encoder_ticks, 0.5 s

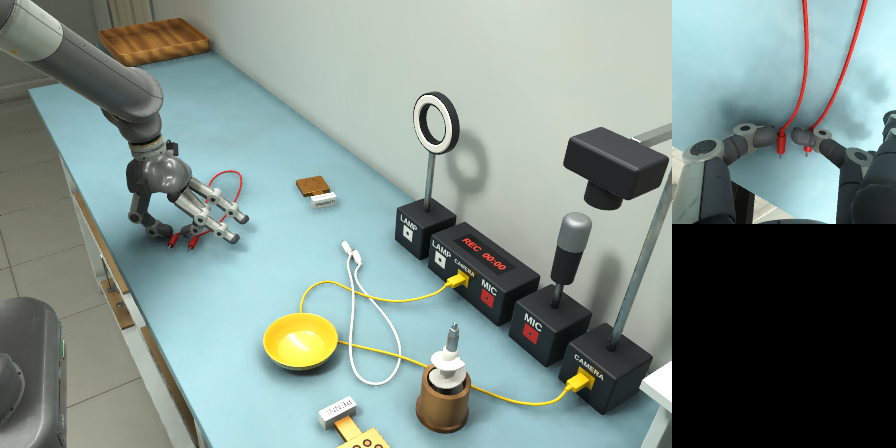R joints -87 32 -34 111 1 49 62, 354 414 8, 12 -7 -99, 87 -47 14, 17, tips 0 -21 158, 30 124 157, 0 19 160, -30 123 159. Torso joints 621. Base. Camera 317 -575 689, 28 77 -57, 94 -34 0
1057,2414,1657,3309,2064,2607,2753,17,0,-21,158,30,124,157,0,19,160,-30,123,159,621,0,0,2048

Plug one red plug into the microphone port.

1064,2424,1664,3311,2076,2591,2753,7,0,-17,158,30,124,157,0,14,160,-30,125,156,621,0,0,2048
